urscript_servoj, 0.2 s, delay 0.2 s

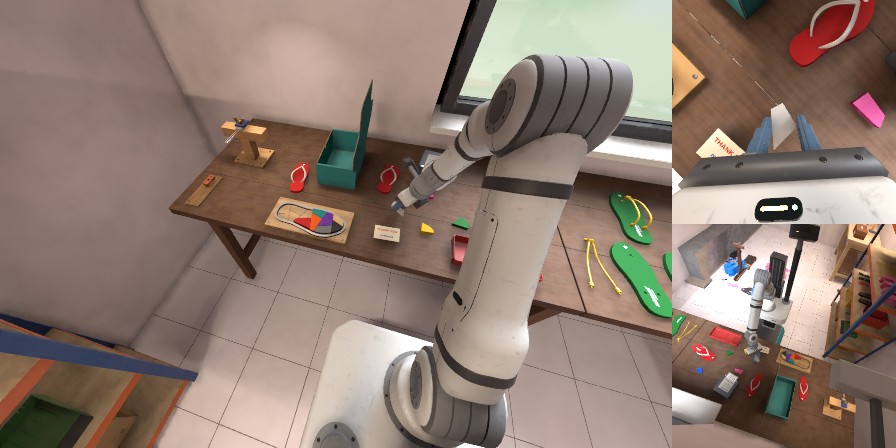R joints -6 32 115 45 21 -86, 596 111 57, 27 28 -92, 78 -62 4, 36. Torso joints 442. Base. Camera -5 170 685, 58 17 -80, 28 -96 0
servoj([-0.1024, 0.5578, 2.0055, 0.7801, 0.3660, -1.5077])
rq_move(173)
set_torso([0.442])
set_base([0.000, 0.000, 0.0000])

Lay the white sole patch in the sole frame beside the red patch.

servoj([-0.2965, 0.4890, 2.0695, 0.2734, 0.1922, -0.6460])
rq_move(179)
set_base([0.000, 0.000, -0.0003])
